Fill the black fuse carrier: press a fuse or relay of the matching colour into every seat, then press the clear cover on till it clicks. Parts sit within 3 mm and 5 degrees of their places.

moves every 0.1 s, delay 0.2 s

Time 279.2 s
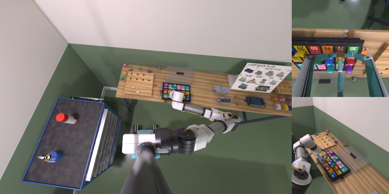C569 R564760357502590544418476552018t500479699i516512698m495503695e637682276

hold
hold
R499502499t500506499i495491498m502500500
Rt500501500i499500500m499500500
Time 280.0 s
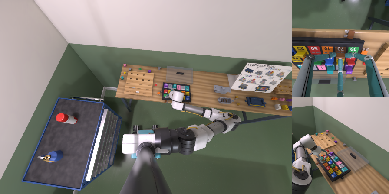C569 R564760357502590544418476552021t500477699i517513699m494503695e637682275

Rt500499500
R499497499i500499500
R499495499499500500500i499499500
R499492499498500500500
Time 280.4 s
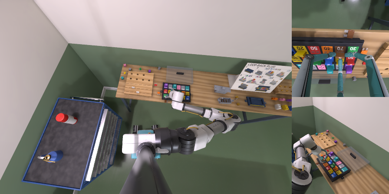C569 R563760357502590544418476552025t500475699i519513699m493504695e636682275

R499488500494501500500t500501500m496502501
R500486501489501500500
R499486502485502500500m497502501
R499488503483502500500t500501500
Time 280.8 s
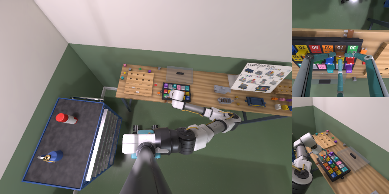C569 R563757357502591540418478553025t500475699i518513699m491505696e636682276

R499492502482502500500t500501500i501500500m496503501
R499495502483501500500i502499501m493504502
R499497500487501501500m492505502
Ri502500501
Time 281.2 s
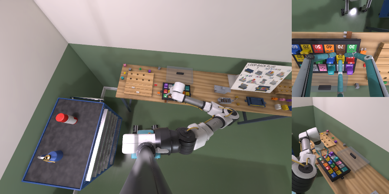C569 R564755357502597523420488558028t500477699i518513699m487507697e634681283

Rt500499500i501500500m497502501
hold
hold
hold
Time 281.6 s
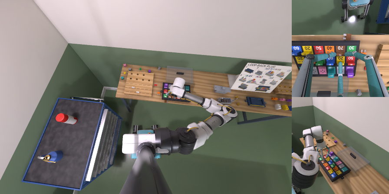C569 R564754356501599514420493560034t500476699i520512700m480512699e632681287

R499500500t500505500i495497500m504498500
R499501500500500499500t500511500i491495500m509495500
R499502499t500504499i494496498m506496498
R499502499t500517494i478487491m522487491
R499501499t500503501i498499501m502499501
R499501499t500509498i490494497m510494497
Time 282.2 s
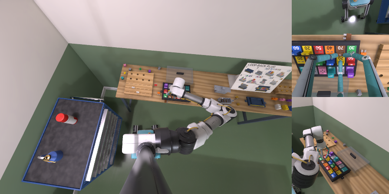C569 R564755356502599514420493560018t500484699i513508699m487508699e632681287

R498504499t500494503i506504504m494504504
R498507499t500496501
R498510498t500496502i506504502
R499513498t500497502i506504502e501500497
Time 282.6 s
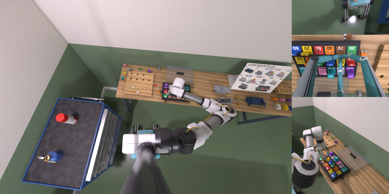C569 R564756356502599514420493560001t500491697i506503697m494503697e632681287

R499514498t500496502i507505502
R498512498i508505504
Rt500494503i508505504
Rt500492504i508505504
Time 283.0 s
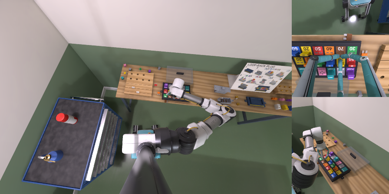C569 R564758357502599514420493560007t500491698i507504697m489506700e632682289

Rt500492504i509506504
Rt500491504i510506504
R499503498t500496502i503502502m502499500
R499492499500500500500t500510496i486492494m518490492
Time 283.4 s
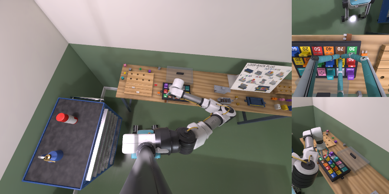C569 R564758358502599514420493560009t500491698i509505698m489506700e632682289

R486486504500502500500t500523489i470482484m533481482
R463485514502504500500t500530486i463478478m536479478
R439490521502507500500t500524489i469483482m531483482
R428498526503508499500t500495503i504503503m496503503
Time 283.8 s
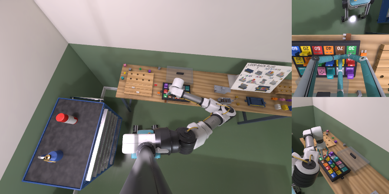C569 R562756357502599514421493560000t500495696i504502696m496502696e631682288

R444501520t500499501i497498500m504498500
R468500510t500494503i504502503m496503503
R490499502501501500500t500498501m497502501
Rt500499501
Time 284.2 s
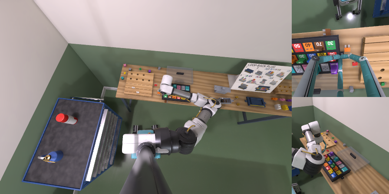C569 R543755364504599516425493566000t500493698i505503698m495502698e618690303

R500499499i501501500
R498498500500500500500
R492494501500501500500
R487495503
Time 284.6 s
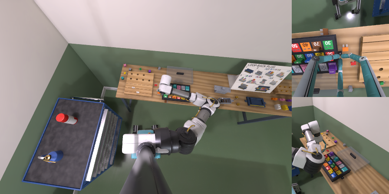C569 R542755365504599516426492566006t500491699i508504700m492505699e616691305

R484506505501502500500
R485517504
R490517502
hold
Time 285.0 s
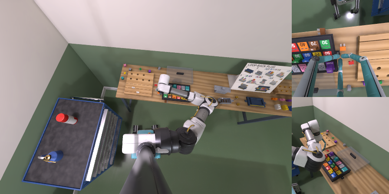C569 R538755367504599517427492567006t500491699i508505700m492505699e614692308

R498502500
hold
hold
R499509499
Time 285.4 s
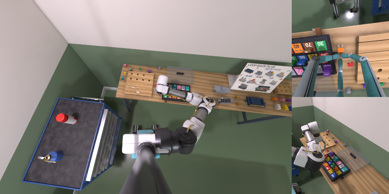C569 R537759367504598517427491568006t500491699i508505700m492505699e611694308

R498518499
R498527499
R498530499500501501500
R498526499
R498520499
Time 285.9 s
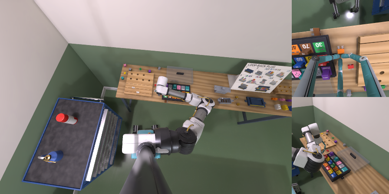C569 R536764367504598517427492568006t500491699i508505700m492505699e611696307

R496511498500500500500
R493504498
R490503497
R488503497
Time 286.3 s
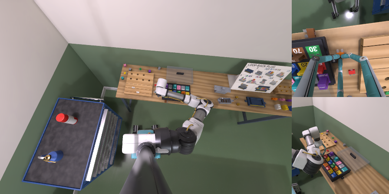C569 R536771368504598517428491568004t500492699i507505699m492505699e610699307

R488503497t500498501i502500501
R489502497
Rt500496502i503501502
R496500498
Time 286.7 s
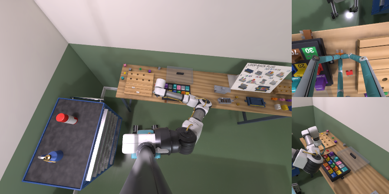C569 R533771367504598517427491568003t500493698i506504699m492505699e608700308

R498495498t500496502i504501502
R498490498t500496502
R499489498t500496501
Rt500500499i500500499
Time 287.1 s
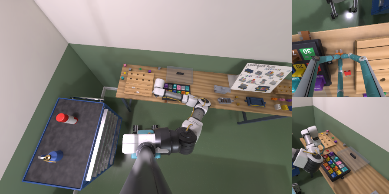C569 R531771367504599517427491568005t500492699i507504700m492505699e607701308

Rt500502499i499500499
Ri498500499
Ri499500500
hold
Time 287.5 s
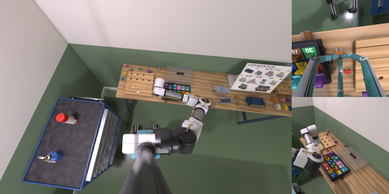C569 R531768366504599517427491568007t500489700i509505700m492505699e607700309

R500492500500499500500t500495500i505503500m495503500
R501481502500497500500t500489500i510506500m490506500
R502477505500495500500t500485500i514508500m487508500
R503483509500492500500t500487500i511507500m489507500
R503492509500492499500
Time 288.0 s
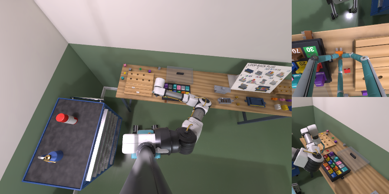C569 R531765367503599517426491567023t500482700i515509700m485509699e608698309

hold
R501499502i501500500
hold
hold
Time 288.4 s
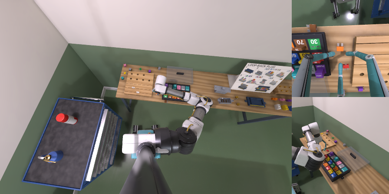C569 R533762369503599517422492562043t500472700i524514700m476514699e608696310

hold
R499506499501501500500e503499498
R500513499501502500500
R500520499501503500500
R500522498
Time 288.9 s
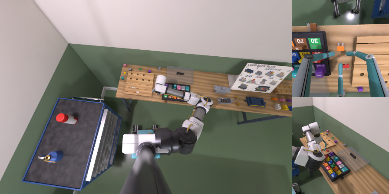C569 R533763370503598517422492561043t500472700i524514700m476514699e609696310

R500522498500502501500
R500518499
R500512499
hold
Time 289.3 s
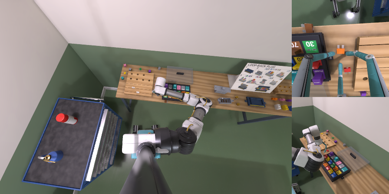C569 R533770369503598517423491563043t500472700i524514700m476514699e608698308

R499501499
hold
hold
Rt500505500i496497500m504497500
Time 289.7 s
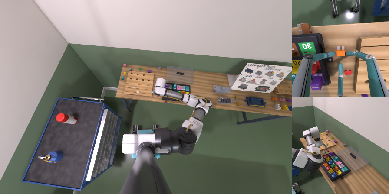C569 R533772370502598517423491564043t500472699i524514700m476514699e608700308

R499500499
Rt500505500i496497500m504497500
hold
Rt500504499i494497499m505497499
hold
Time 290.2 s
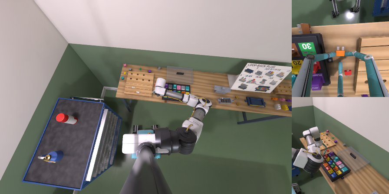C569 R533772370502598517423491564034t500476700i520512700m481511699e608700308

Rt500505499i495496498m504498499
hold
R499494499500498500500
R500484499500493501500i497495499
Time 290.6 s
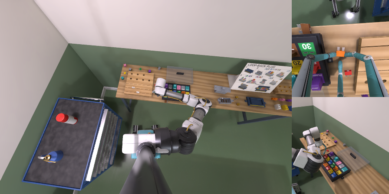C569 R533773370502598517423491564028t500478699i518512699m485509698e608700308

R502478498500481504500
R504478496500464508500
R506482494501449511500
R507485494504441513500
